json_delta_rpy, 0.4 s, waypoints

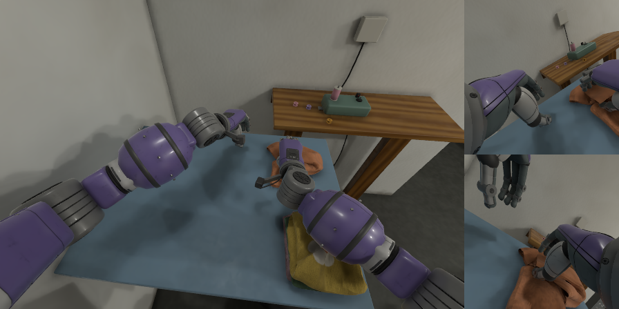R 620 -90 43, 57 -2 -82, 82 -4 57, 39, tips 15 20 124, 21 74 125, 4 74 125, -13 74 122. L 630 42 103, 26 -25 -93, -94 17 -31, 43, tips 15 -18 124, 21 -76 126, 4 -76 125, -13 -76 122. Base. Head 8 48. Camera 152 11 544, 66 9 -74, 14 -99 0

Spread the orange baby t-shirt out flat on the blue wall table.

{"right": {"position": {"x": 7.4, "y": -0.8, "z": 1.3}, "thumb": {"thumb_x": 0.1, "thumb_y": -0.1, "thumb_z": 0.0}, "index": {"index_x": -0.2, "index_y": 0.7, "index_z": 0.0}, "middle": {"middle_x": 0.2, "middle_y": 0.4, "middle_z": 0.0}, "ring": {"ring_x": 0.0, "ring_y": -0.1, "ring_z": 0.0}}, "left": {"thumb": {"thumb_x": -0.2, "thumb_y": 0.3, "thumb_z": 0.2}, "index": {"index_x": -0.3, "index_y": -0.7, "index_z": -0.2}, "middle": {"middle_x": 0.0, "middle_y": -0.3, "middle_z": 0.0}, "ring": {"ring_x": -0.7, "ring_y": -0.1, "ring_z": 0.5}}, "base": {"forward": -0.1, "left": 0.0, "turn_left": 0.0}}
